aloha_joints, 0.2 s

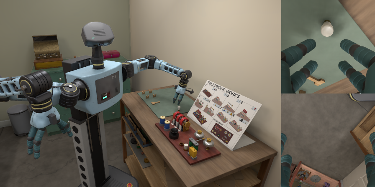R joints 61 125 -39 121 119 -104 -83, 249 -458 312, 0 1 -100, 0 100 1, 112, tips 19 -66 131, 19 66 131, -19 66 131, -19 -66 131. L joints 94 92 -104 99 -88 92 -75, 345 494 88, -21 -3 -98, 14 -99 0, 33, tips 18 24 131, 19 -25 131, -19 -24 131, -19 24 131. Torso joints 692. Base. Camera 801 -739 735, -49 77 -41, 85 53 -1
[1.646, 1.601, -1.816, 1.726, -1.540, 1.607, -1.308, 0.29, 0.018, 0.024, 0.131, 0.019, -0.025, 0.131, -0.019, -0.024, 0.131, -0.019, 0.024, 0.131, 1.073, 2.176, -0.676, 2.113, 2.072, -1.812, -1.447, 1.00, 0.019, -0.066, 0.131, 0.019, 0.066, 0.131, -0.019, 0.066, 0.131, -0.019, -0.066, 0.131, 0.692, 0.000, 0.000, 0.000]

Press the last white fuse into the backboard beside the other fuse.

[1.614, 1.595, -1.836, 1.709, -1.544, 1.554, -1.321, 0.29, 0.018, 0.024, 0.131, 0.019, -0.025, 0.131, -0.019, -0.025, 0.131, -0.019, 0.024, 0.131, 1.073, 2.177, -0.677, 2.114, 2.072, -1.812, -1.447, 1.00, 0.019, -0.066, 0.131, 0.019, 0.066, 0.131, -0.019, 0.066, 0.131, -0.019, -0.066, 0.131, 0.692, 0.000, 0.000, 0.000]
